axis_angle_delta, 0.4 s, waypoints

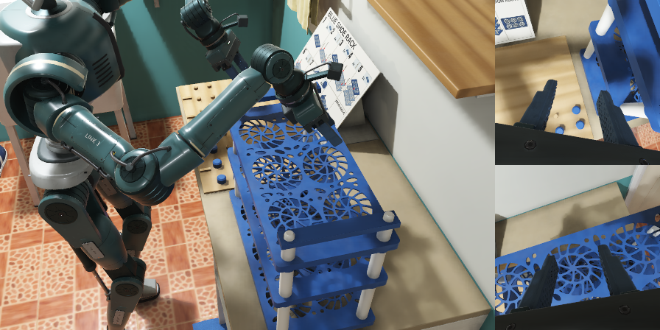R 619 -336 431, 60 3 -80, 5 -100 0, 48. L 471 6 337, 55 -18 -82, -31 -95 0, 48. Base. Camera 390 -1112 1086, 5 73 -69, 100 -8 -1

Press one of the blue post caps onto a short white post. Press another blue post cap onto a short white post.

right position: -5.3 14.6 0.8; rotation: 0.03 -0.13 -0.99 5.9
left position: -5.2 4.9 -12.1; rotation: 0.01 0.02 -1.00 25.4
base: 0.0 0.0 0.0
